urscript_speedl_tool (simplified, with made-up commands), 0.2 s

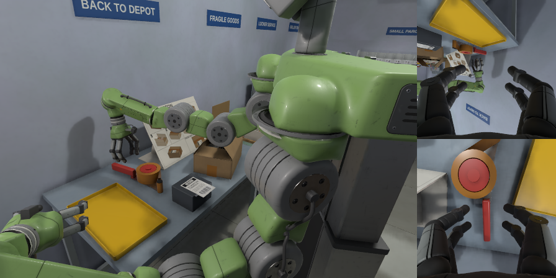R -345 503 906, 16 98 -8, -42 0 -91, 61, tips 18 -38 147, 18 39 147, -18 38 146, -18 -39 147. L -334 391 416, -18 43 89, -98 0 -20, 75, tips 18 46 146, 18 -45 146, -18 -46 146, -18 46 146. Base. Camera 614, 1 41 91, 100 -3 0

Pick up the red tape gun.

right: speedl(in_tool([-0.017, 0.001, 0.090, 0.00, 0.00, 0.00]), a=5)
right: rq_move(153)
right: set_thumb([0.000, 0.035, 0.000])
right: set_index([0.000, -0.033, 0.000])
right: set_middle([0.000, -0.034, 0.000])
right: set_ring([0.000, 0.033, 0.000])
left: speedl(in_tool([0.000, 0.000, 0.000, 0.00, 0.00, 0.00]), a=5)
left: rq_move(103)
left: set_thumb([0.000, 0.000, 0.000])
left: set_index([0.000, 0.000, 0.000])
left: set_middle([0.000, 0.000, 0.000])
left: set_ring([0.000, 0.000, 0.000])
set_base([0.000, 0.000, 0.00])
